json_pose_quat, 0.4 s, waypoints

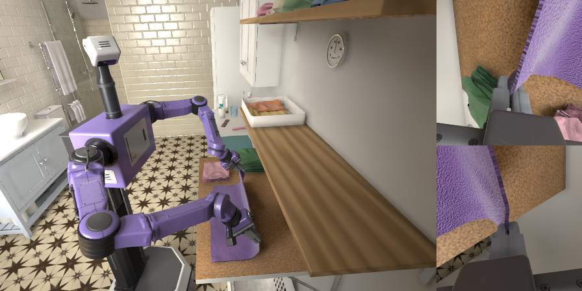R 641 -259 976, 62 9 -78, 77 12 63, 3. L 576 165 976, 57 29 -76, -77 -12 -63, 7. Base. Camera 597 -817 1647, -12 87 -47, 99 12 -3
{"right": {"position": [0.641, -0.259, 0.976], "rotation": [0.217, 0.615, 0.715, 0.252], "gripper": 0.003}, "left": {"position": [0.576, 0.165, 0.976], "rotation": [0.313, -0.735, 0.585, -0.142], "gripper": 0.007}, "base": [0.000, 0.000, 0.000]}

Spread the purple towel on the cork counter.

{"right": {"position": [0.596, -0.263, 0.971], "rotation": [0.233, 0.618, 0.703, 0.264], "gripper": 0.000}, "left": {"position": [0.540, 0.162, 0.971], "rotation": [0.323, -0.725, 0.586, -0.162], "gripper": 0.004}}
